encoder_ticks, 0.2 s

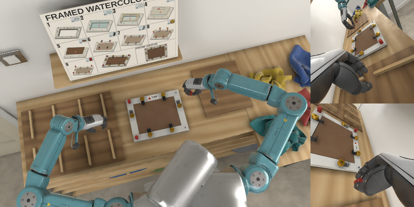R joints 115 53 -110 104 98 -42 -5, 546 -180 886, -1 -1 -100, 59 81 -1, 7, tips 15 36 124, 23 57 125, 6 59 124. L joints 89 72 -73 108 110 -65 -40, 478 275 909, 0 0 -100, -31 95 0, 25, tips 15 -27 124, 24 -66 125, 6 -67 126. Torso joints 207. Base. Camera 65 119 2159, 35 -9 -93, -25 -97 0
3351,2645,798,3237,3161,1572,1988,7,15,36,124,23,57,125,6,59,124,3057,2862,1215,3278,3297,1304,1590,25,15,-27,124,24,-66,125,6,-67,126,207,0,0,2048

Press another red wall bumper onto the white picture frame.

3337,2534,802,3147,3191,1591,1981,0,17,49,119,22,50,123,6,53,122,3056,2862,1215,3279,3297,1305,1589,25,16,-27,124,24,-66,126,6,-67,125,208,0,0,2048
